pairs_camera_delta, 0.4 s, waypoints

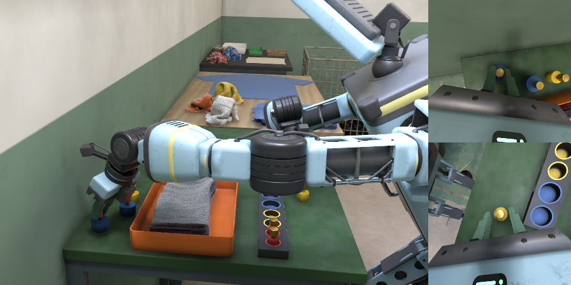R 239 110 1150, 18 97 -15, -91 11 -39, 37. L -262 157 979, -47 73 50, 45 -29 84, 17. Base. Camera 530, 2 -94 -33

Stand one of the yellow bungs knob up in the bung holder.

R: position x=+0 y=+0 z=+0 rotation rx=+0.0 ry=+0.1 rz=+0.0 grip=-37 | L: position x=+0 y=+0 z=+0 grip=-17 | base forward=+0 left=+0 turn_left=+0.0
